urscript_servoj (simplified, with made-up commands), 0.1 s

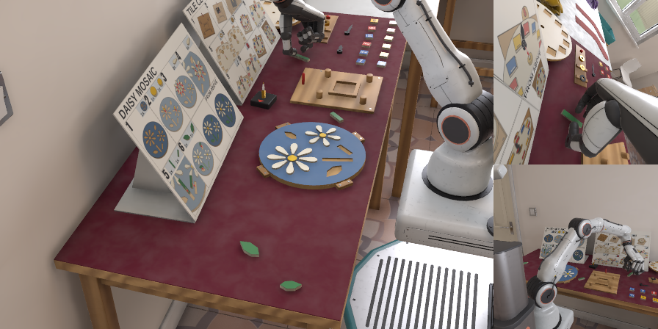R joints 28 37 70 -61 101 58, 563 -378 14, -12 21 -97, -44 -89 -14, 11, tips 24 43 155, 25 90 157, 9 61 105, -14 57 94, -31 55 85. Torso joints 321. Base. Camera 140 1365 969, 26 -75 -61, -95 -31 -3
servoj([0.4877, 0.6453, 1.2152, -1.0681, 1.7699, 1.0185])
rq_move(234)
set_thumb([0.024, 0.043, 0.155])
set_index([0.025, 0.090, 0.157])
set_middle([0.009, 0.061, 0.105])
set_ring([-0.014, 0.057, 0.094])
set_little([-0.031, 0.055, 0.085])
set_torso([0.321])
set_base([0.000, 0.000, 0.0000])

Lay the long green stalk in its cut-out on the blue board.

servoj([0.4875, 0.6504, 1.2256, -1.0609, 1.7525, 1.0341])
rq_move(248)
set_thumb([0.024, 0.048, 0.155])
set_index([0.026, 0.085, 0.157])
set_middle([0.009, 0.062, 0.105])
set_ring([-0.014, 0.057, 0.093])
set_little([-0.030, 0.055, 0.085])
